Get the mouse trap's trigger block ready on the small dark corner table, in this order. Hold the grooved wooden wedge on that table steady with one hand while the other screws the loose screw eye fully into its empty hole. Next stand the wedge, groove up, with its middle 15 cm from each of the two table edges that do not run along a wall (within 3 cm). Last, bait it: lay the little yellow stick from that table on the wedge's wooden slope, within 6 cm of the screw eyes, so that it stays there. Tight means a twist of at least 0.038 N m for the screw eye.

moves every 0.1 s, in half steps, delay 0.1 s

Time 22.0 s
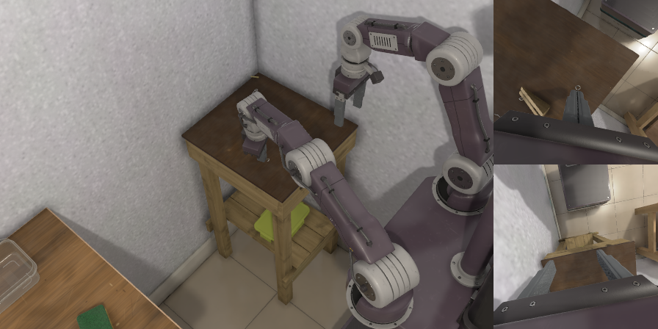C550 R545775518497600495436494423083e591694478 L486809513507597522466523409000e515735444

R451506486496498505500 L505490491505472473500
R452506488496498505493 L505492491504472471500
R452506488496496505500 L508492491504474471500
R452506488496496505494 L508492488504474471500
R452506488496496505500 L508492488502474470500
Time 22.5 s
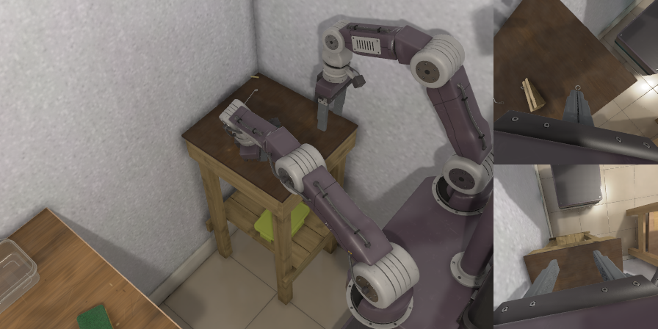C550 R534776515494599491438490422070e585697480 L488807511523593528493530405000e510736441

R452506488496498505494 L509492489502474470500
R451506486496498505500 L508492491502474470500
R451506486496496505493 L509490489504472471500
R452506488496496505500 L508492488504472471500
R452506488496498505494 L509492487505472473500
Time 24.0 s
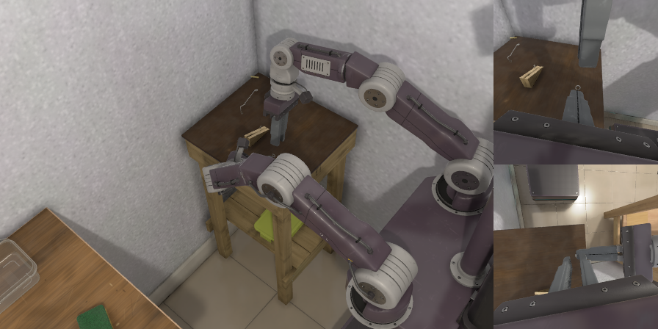C550 R497786506487597478447475419018e561722488 L493802504548557567577509437000e501726426

R498522493499498504500 L507496492503484484500
R500514497 L504496495502490491500
L504496498501496496500
R501502498500500500497
R503498497500500500497
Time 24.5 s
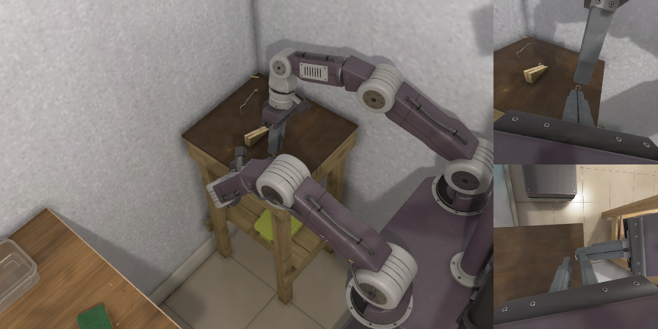C550 R496792505485596477449473418018e560722488 L494801502546550574585500447000e501724424

hold
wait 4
R503498500
L503500500
R504498498
L503498500
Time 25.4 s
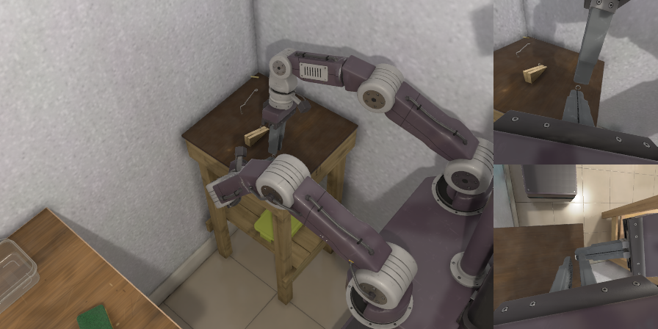C550 R496792505485596477449473418015e561722488 L494801502546550574585500447000e500724424

hold
hold
hold
R500506500500500500497
R498512499
R498516499
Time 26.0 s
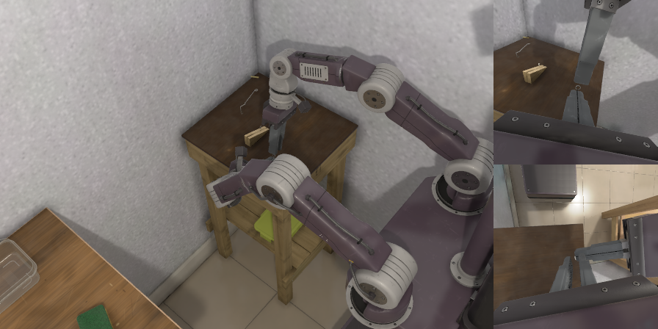C550 R496793505486596477449473418015e560722488 L494801502546550574585500447000e501724424

R500514497
R501510496
R501506496
hold
hold
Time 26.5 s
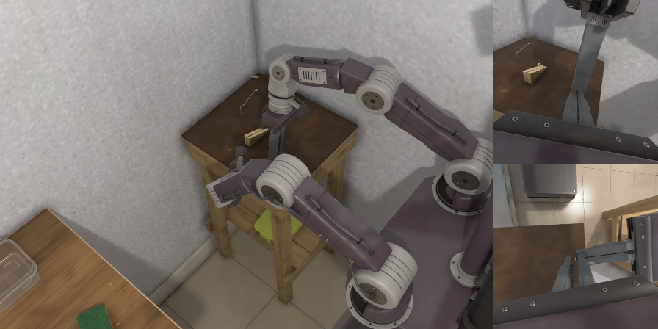C550 R495796504486596477449473418012e560723488 L494801502546550574585500447000e501724424

hold
R503500500500500500488
hold
hold
R501498498
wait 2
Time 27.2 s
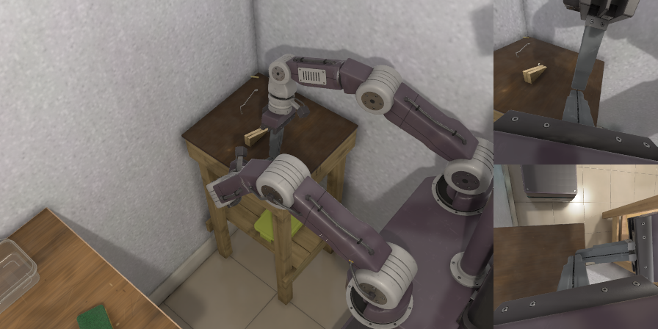C550 R495796504486596477449473418001e560723488 L494801502546550574585500447000e501724424

L503498500500500500540
hold
hold
hold
hold
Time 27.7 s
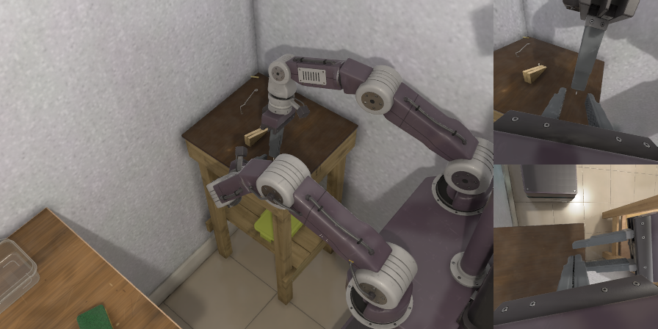C550 R495796504486596477449473418001e560723488 L494801502546550574585500447040e501724424

hold
R503498500500498500500 L498500493500500500511
R504498501502492501500 L492500482
R505500504503484500500 L481504497500496500510
R506500505504474501500 L474508533500490500500
R508502509506468502500 L469512566500484500506
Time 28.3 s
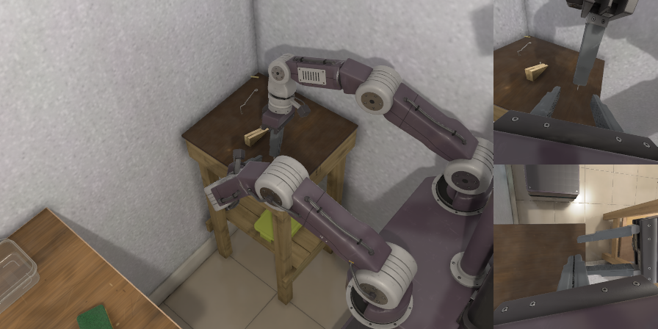C550 R495796505487596477454473415001e559724488 L492802501545550574585500448061e500724423

R509502511509464502500 L470514583500480500500
R511502509509462502500 L471512588500480503507
R512502505507462501500 L469512590500478503500
R510502506507464501500 L473512583500480500504
R506502505504472501500 L481508561500484500500
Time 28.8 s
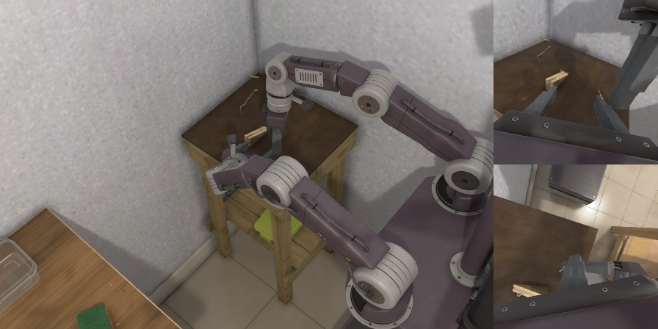C550 R497797507492598480484479404000e558727489 L484805521533550580592500461074e500735432

R506498502503486500500 L491502529502492501500
hold
R503498497
hold
hold
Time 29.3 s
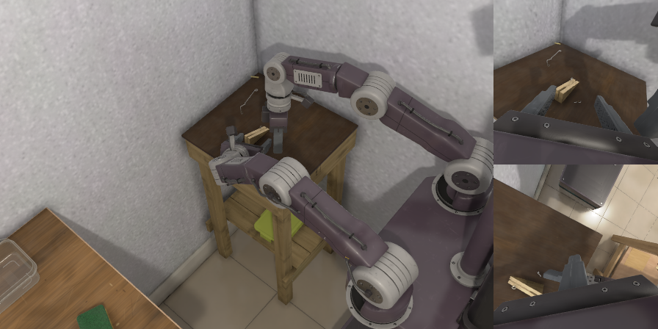C550 R498797508495598481496481402000e557728489 L481807529528550582595500468078e501739435

R503498500
hold
R513496501501504498500 L501498508500498500500
R526494504503508500510 L499500520500496500500
R548488512504518498509 L496508531500494500500
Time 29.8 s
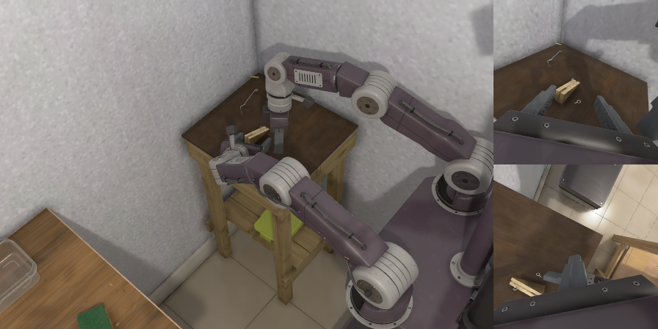C550 R499797509495598482494482402000e557727489 L481807531527550582595500469078e502740435

R569484518507528495513 L496518539502492501500
R585482521508532494500 L498532536
R591480524508534494511 L503542524500496500500
R592480522508536494500 L502538513
R591482524509536492505 L500526506502498501468
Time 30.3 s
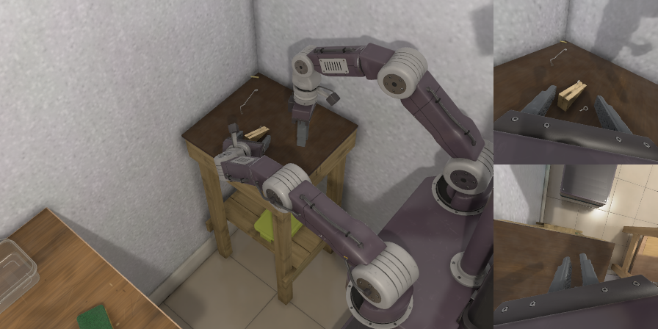C550 R518793514494599489468488406019e571709486 L481814539524550583596500472078e503750440

R592482522508536491500 L502512501
R592480525508534491505 L503504500500500500460
R587482523508532491500 L501498498500500500460
R575484518507530492500 L501496498500500500461
R555488513505522494500
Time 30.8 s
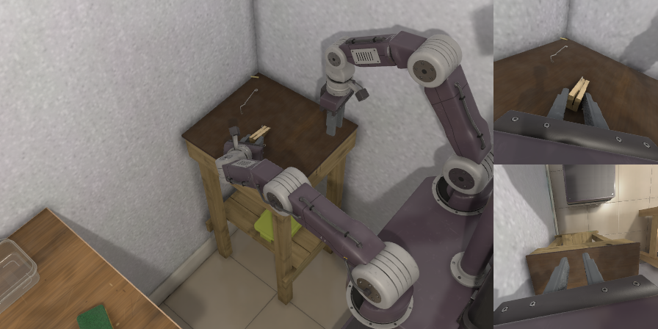C550 R543789520498600499438498421029e587697481 L481817540523550583596500473022e503754440

R535492509504514495500
R517496505 L498498490500502500500
R507498501 L493500481500506500500
L488498468500510500500
L484500457500512500500
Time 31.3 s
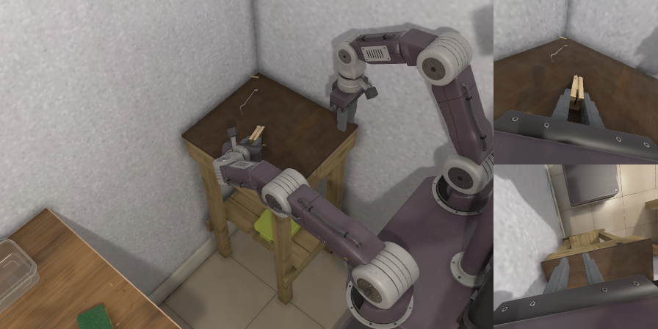C550 R547788522500600500434500425029e590695480 L480817537526550583595500470021e502755439

L490500451502514501500
L497500449502518501500
L514500451499522502500
L530500454499526502500
R501498498 L541500456498528499500
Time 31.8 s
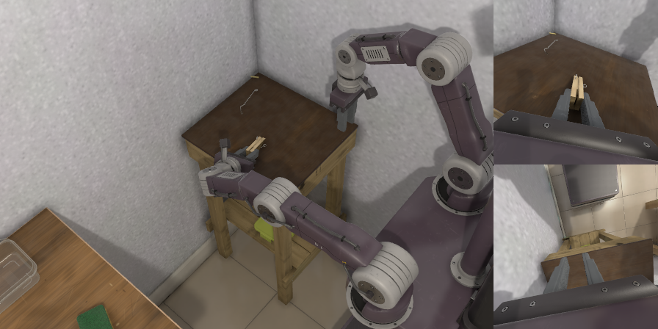C550 R547788522500600500434500425029e590695480 L479817526538550578590501456021e497756434

L545500457498528499500
L542500457498526499500
L541500456498524499500
L539500455500522500500
L539500455500520500500
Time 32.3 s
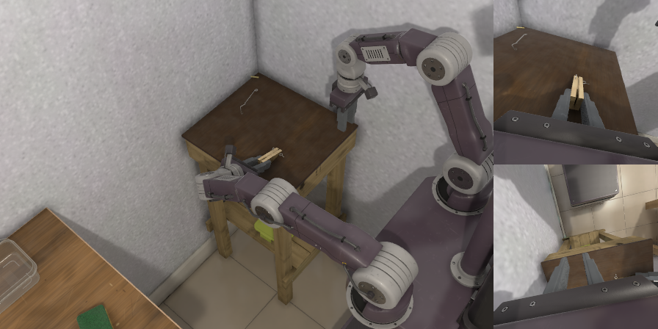C550 R547788522500600500434500425029e590695480 L489817515554550567578500437021e496755433

L534500458498518499500
L530500463498516499500
L524500473500510500500
L516500482500506500500
L501500498500498500500
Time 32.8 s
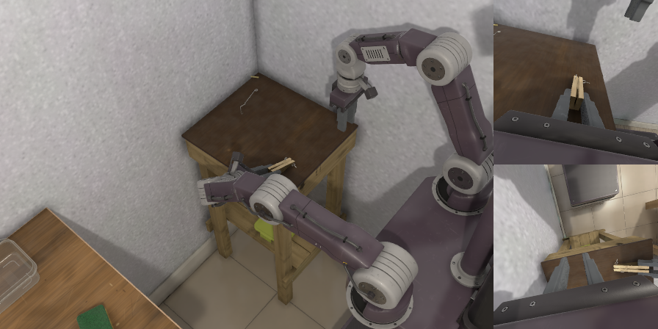C550 R547788521500600500434500425029e590695480 L496817506562550560570500428021e495749431

L489500512500488500500
L480498520500482500500
L479498521500480500500
L484498515500486500500
hold
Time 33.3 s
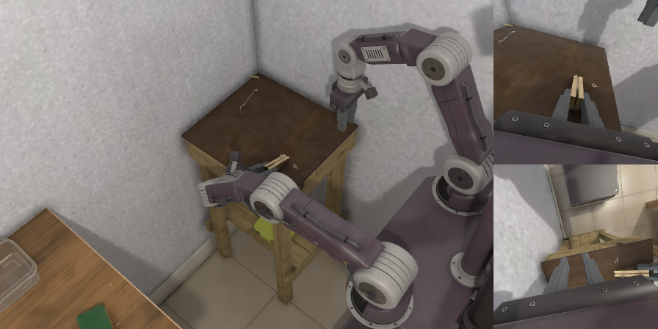C550 R547788522500600500434500425029e590695480 L492817509555550567577500436021e495747431

hold
hold
L501498498500500500521
hold
hold
hold
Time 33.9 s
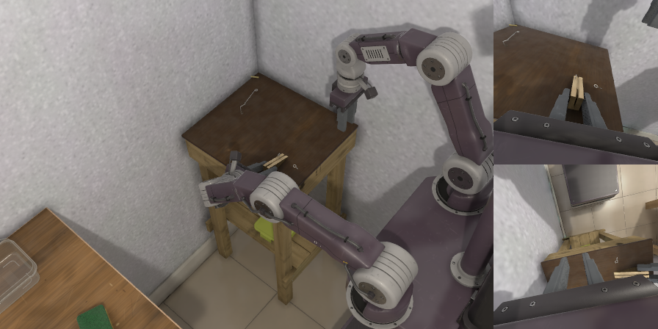C550 R547788522500600500434500425029e590695480 L492817510555550567578500437041e495747431

hold
hold
L501494498499498502500
L500482497495496503500
L500464494489492504500
L499442492480488504500
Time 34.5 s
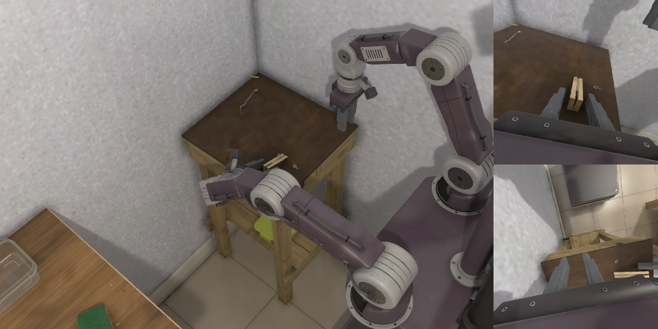C550 R547788522500600500434500425029e590695480 L491815510552552567579499439042e496744431

L505434488475484507497
L512452492471482509500
L518476497468480509500
L521490500468480509500
L521494500468480509500
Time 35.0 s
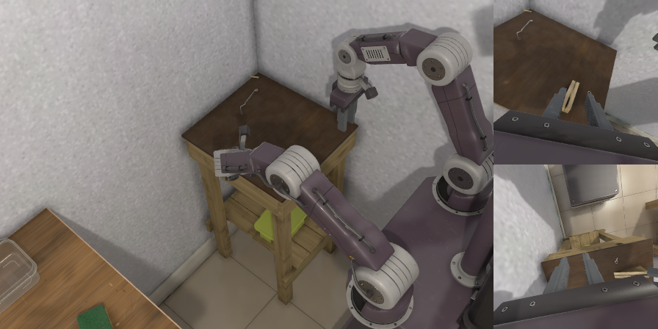C550 R548788521500600500434500425029e590695480 L494804508538571560588492454039e505723429

L524496500468480509500
L527498500471480509496
L528500498471480509500
L527500500469480508500
L526500501468480509500
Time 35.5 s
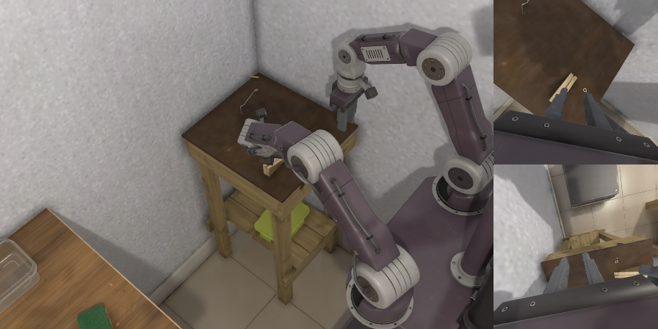C550 R548788522500600500434500425029e590695480 L500804508522588543596490473035e517715432

L527502500468480509496
L524504500470480511500
L524508500471478509500
L525520498469478508500
L525532498471480509497
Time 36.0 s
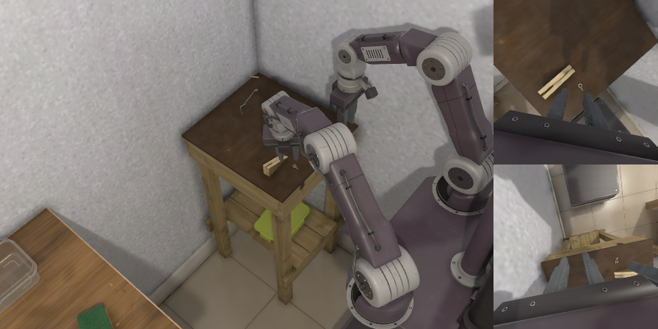C550 R548788522500600500434500425029e590695480 L507806509507598517600494496031e527719441

L521548497474482509500
L515554498478484507500
L511542496485490505500
L508524497492494503500
L504508498
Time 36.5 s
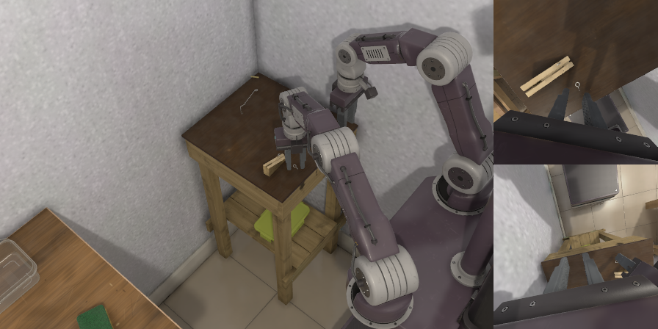C550 R548788522500600500434500425029e590695480 L511817509500600500600500508028e530732450

hold
hold
L500498497
hold
L500500497500500500497
L500504497500500500496
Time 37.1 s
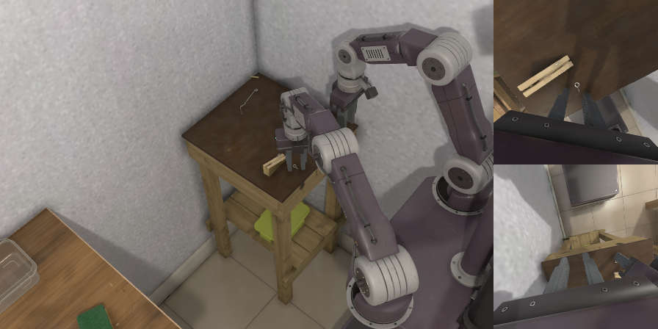C550 R548788522500600500434500425029e590695480 L511817509500600500600500508028e530732450

L497508497
L497510497
L500510497
L501508496
L500506497
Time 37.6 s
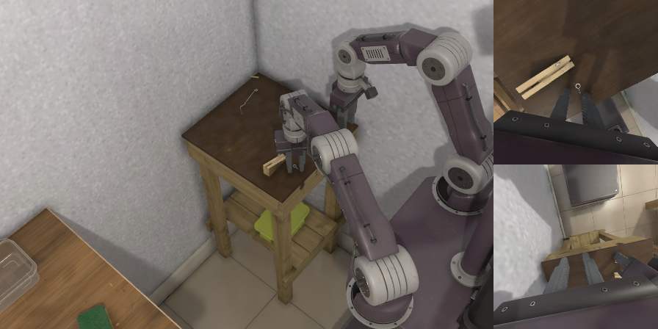C550 R548788522500600500434500425029e590695480 L511820508500600500600500508024e530733450

L500506497
L501506498
L501504498
L500498497
L500498497500500500503
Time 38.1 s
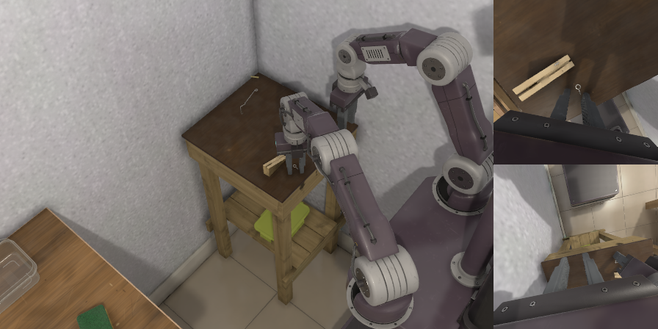C550 R548788522500600500434500425029e590695480 L511821508500600500600500508024e530734451

hold
L501498498
hold
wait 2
L500500497
L500500497501500498497
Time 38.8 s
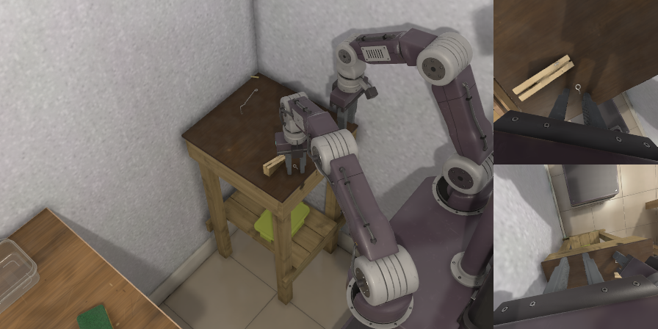C550 R548788522500600500434500425029e590695480 L511821508500600500600500508027e530734451

hold
L500500497500500500500
L501500498500500500497
hold
L501500498500500500497
